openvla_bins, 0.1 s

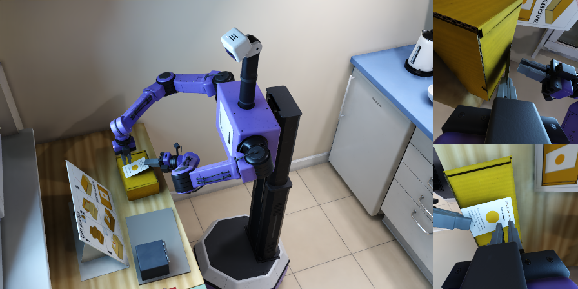R -414 75 2086, -2 72 69, -93 24 -28, 13. L -323 86 2115, -97 2 26, -21 -64 -74, 0. Base. Camera 1629, 3 -73 -69

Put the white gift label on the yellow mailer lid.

128 129 128 128 128 128 36 128 128 129 128 128 128 0 128 128 128
